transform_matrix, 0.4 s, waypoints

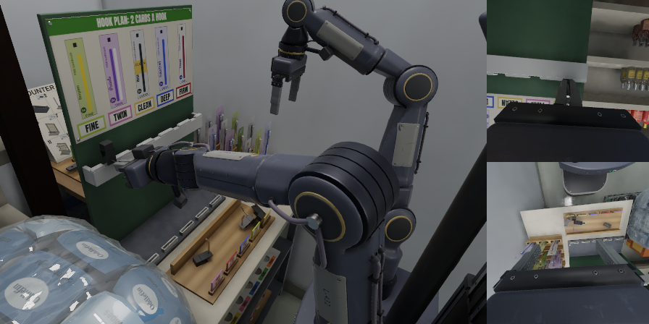R 395 -207 431, 0 0 -100, 0 100 0, 110. L 630 145 323, 94 0 -35, 0 100 0, 4. Base. Camera 124 518 721, 39 -75 -54, -86 -50 8
right matrix: -1.000 0.000 -0.001 0.395 0.000 1.000 0.000 -0.207 0.001 0.000 -1.000 0.431; gripper: 0.110
left matrix: -0.349 -0.001 0.937 0.630 -0.002 1.000 0.000 0.145 -0.937 -0.002 -0.349 0.323; gripper: 0.004
base: 0.000 0.000 0.000

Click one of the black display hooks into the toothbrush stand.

right matrix: -1.000 0.000 0.000 0.395 0.000 1.000 0.000 -0.207 0.000 0.000 -1.000 0.431
left matrix: -0.349 -0.003 0.937 0.634 -0.009 1.000 0.000 0.145 -0.937 -0.008 -0.349 0.315; gripper: 0.000
base: -0.001 0.000 0.000
